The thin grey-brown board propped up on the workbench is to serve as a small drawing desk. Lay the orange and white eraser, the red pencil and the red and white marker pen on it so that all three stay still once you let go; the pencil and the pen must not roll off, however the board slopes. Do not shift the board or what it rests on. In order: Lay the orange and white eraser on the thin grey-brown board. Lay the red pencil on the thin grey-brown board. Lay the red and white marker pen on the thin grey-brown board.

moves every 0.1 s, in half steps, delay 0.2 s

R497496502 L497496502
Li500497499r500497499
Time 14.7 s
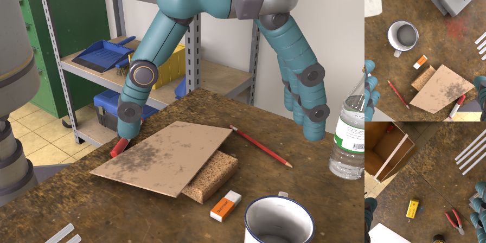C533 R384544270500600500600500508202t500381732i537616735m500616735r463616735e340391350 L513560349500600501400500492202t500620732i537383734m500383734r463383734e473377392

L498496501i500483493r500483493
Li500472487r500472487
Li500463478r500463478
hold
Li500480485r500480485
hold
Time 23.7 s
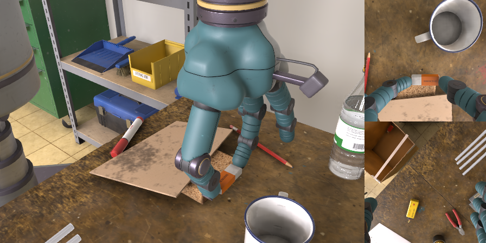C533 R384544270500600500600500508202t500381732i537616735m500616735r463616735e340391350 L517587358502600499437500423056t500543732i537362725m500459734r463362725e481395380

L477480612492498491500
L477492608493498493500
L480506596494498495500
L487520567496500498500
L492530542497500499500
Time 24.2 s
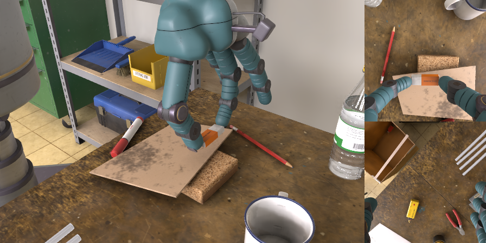C533 R384544270500600500600500508202t500381732i537616735m500616735r463616735e340392350 L511584384511599492437501423056t500543732i537362725m500459734r463362725e493387403

L496530519e526534499
L499524506e514528485
L500512500e506518484
R497496502 L499504503e504512488
L499498503e502506492
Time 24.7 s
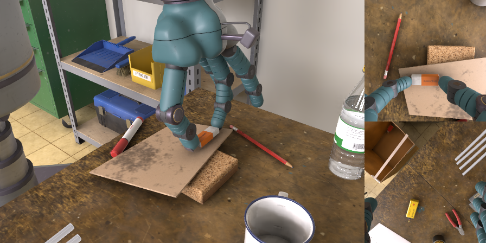C533 R385544270500600500600500508202t500381732i537616735m500616735r463616735e340392350 L511591389511599490437500423056t500543732i537362725m500459734r463362725e500394407

Le500504493
hold
hold
L498498501t500498500m500503500
Lt500499500m500501500
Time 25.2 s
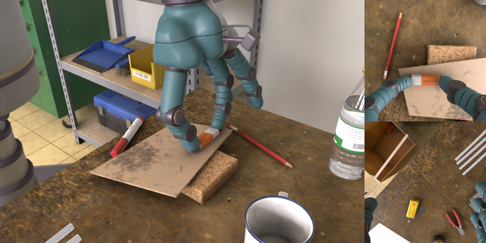C533 R384544270500600500600500508202t500381732i537616735m500616735r463616735e340392350 L511592389511599491437500423056t500543732i537362725m500459734r463362725e501395406

L498498501t500501500m500499500
L498496501t500502500m500498500
L497490502t500503500m500498500
L496480505t500503500m500497500
L496470505t500506500i500489494m500495500r500489494
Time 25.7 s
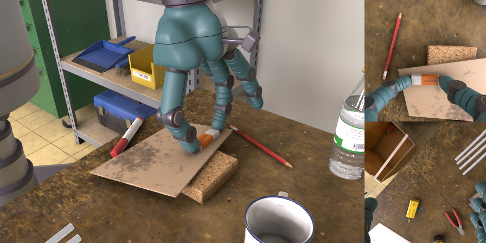C533 R384544270500600500600500508202t500381732i537616735m500616735r463616735e340392350 L511592389511599491437500423060t500545732i537362725m500457735r463362725e500394406

L495466503i500483489r500483489
L493470504i500481487r500481487
L495478503t500502500i500486489r500486489
L497488502i500491492r500491492
Lt500501500i500496496r500496496
